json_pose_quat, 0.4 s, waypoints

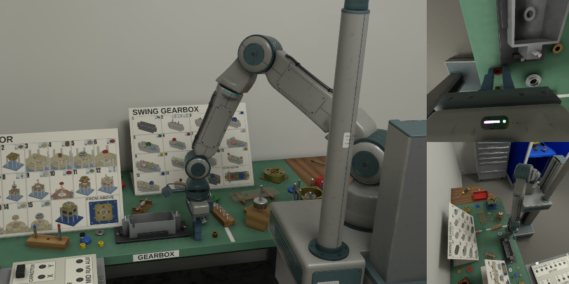R 321 388 13, 1 -1 -100, 100 7 1, 18. Base. Camera -1067 590 846, 92 -16 -36, -17 -99 2
{"arm": {"position": [0.321, 0.388, 0.013], "rotation": [0.005, 0.683, 0.730, -0.001], "gripper": 0.018}, "base": [0.000, 0.000, 0.000]}

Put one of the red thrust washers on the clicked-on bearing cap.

{"arm": {"position": [0.320, 0.388, 0.017], "gripper": 0.012}}
